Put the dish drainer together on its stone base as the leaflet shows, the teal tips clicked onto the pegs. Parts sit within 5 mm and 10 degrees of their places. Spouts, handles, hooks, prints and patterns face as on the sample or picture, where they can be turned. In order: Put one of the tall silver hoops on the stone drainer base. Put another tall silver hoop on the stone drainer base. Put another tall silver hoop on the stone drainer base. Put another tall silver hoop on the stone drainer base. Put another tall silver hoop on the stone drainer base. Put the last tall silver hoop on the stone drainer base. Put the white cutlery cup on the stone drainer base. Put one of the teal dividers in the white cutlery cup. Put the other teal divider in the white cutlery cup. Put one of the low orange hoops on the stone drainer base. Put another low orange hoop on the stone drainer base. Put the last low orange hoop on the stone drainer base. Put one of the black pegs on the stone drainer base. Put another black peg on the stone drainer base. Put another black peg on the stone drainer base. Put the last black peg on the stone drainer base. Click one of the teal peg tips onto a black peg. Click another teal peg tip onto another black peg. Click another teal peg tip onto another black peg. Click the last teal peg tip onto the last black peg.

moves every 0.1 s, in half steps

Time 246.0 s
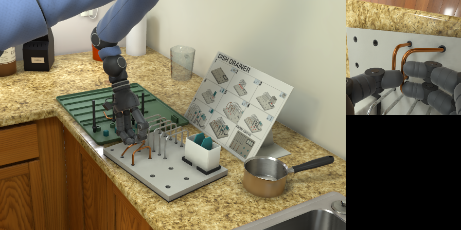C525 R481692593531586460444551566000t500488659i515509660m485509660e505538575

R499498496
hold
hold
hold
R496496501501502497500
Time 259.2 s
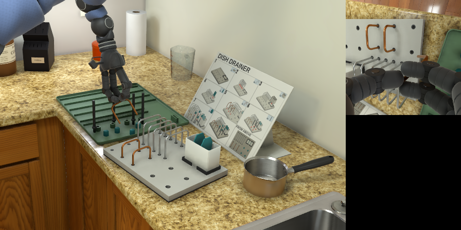C525 R465669626526590467444543571000t500489658i515506659m485506660e488520587

R507556440488498492500e502544527
R502554456492498495500e500546528
R500546472494498496500
R498536484
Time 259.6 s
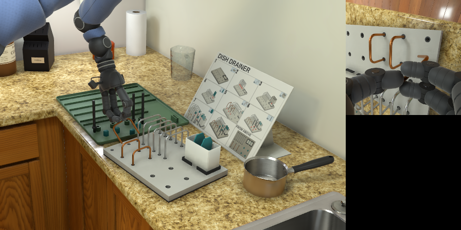C525 R467683613532586460445551566000t500489658i515506659m485506660e489529593

R497524493499500498500
R497514497
R498504501
hold
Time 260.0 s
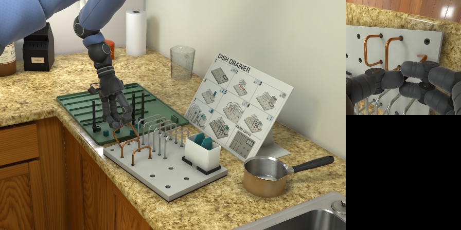C525 R467687612533586460445552566000t500489658i515506659m485505659e489532594

hold
R495500498
hold
R496500500501498502500
R497498499500496504500
R497496497501492508500
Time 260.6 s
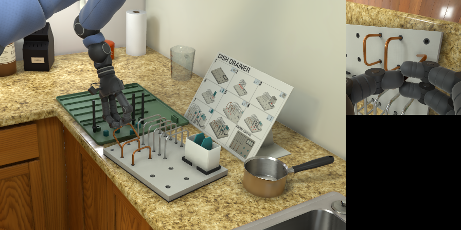C525 R467687613532586461443551565000t500489658i515506659m485505659e489532593

R497494497500488511500
R499494498502484516500
R499494498502480521500
R499494498502478523500
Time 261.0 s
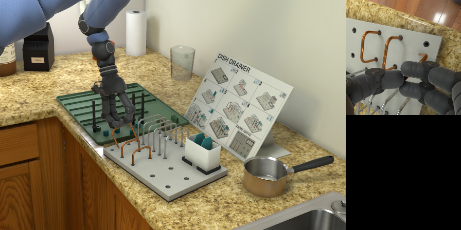C525 R467686612526590465431543558000t500489658i515506659m485505660e494530587

R497494499503474525500e550510440
R498496501504474526500e561526429
R499496498504474526500
R501496497504474526500e544518438
